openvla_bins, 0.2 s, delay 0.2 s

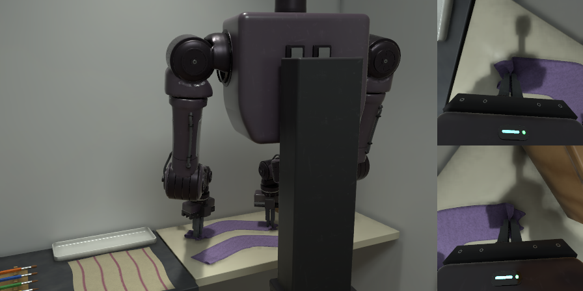R 186 282 1553, 3 96 29, 98 3 -19, 4. L -72 300 1475, -5 96 26, 70 -15 70, 3. Base. Camera 601, -1 -98 -20

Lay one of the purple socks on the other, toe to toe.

127 106 124 132 128 128 8 128 107 124 132 128 132 8 128 128 128
